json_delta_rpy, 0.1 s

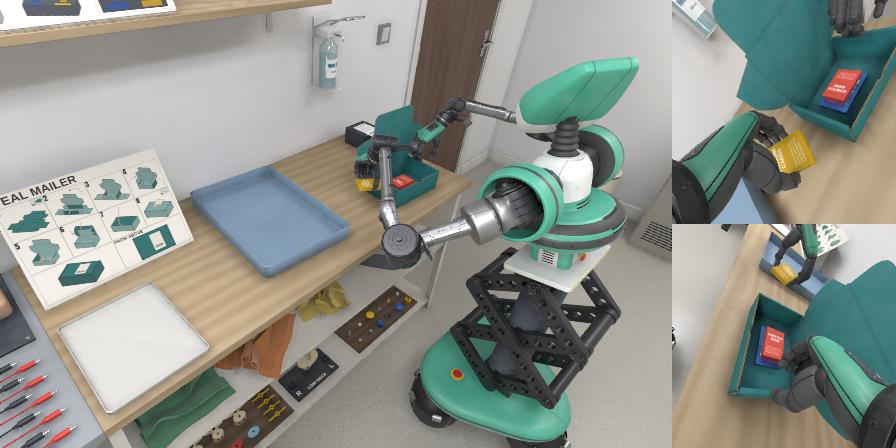R 560 -89 895, 0 -3 -100, 33 94 -3, 33, tips 15 23 124, 21 70 125, 4 72 125, -12 72 121, -27 74 109. L 555 212 902, -1 0 -100, -88 47 1, 54, tips 15 -11 124, 21 -79 125, 4 -80 125, -13 -80 121, -27 -76 109. Base. Camera -244 1136 1643, 57 -55 -61, -66 -75 5

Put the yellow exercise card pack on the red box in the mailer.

{"right": {"position": {"x": -1.1, "y": -5.3, "z": -4.3}, "rotation": {"roll": -0.1, "pitch": 0.2, "yaw": 5.5}, "grip": 0.36}, "left": {"position": {"x": 2.8, "y": -19.8, "z": -0.5}, "rotation": {"roll": 0.2, "pitch": -0.2, "yaw": 2.9}, "grip": 0.40}}
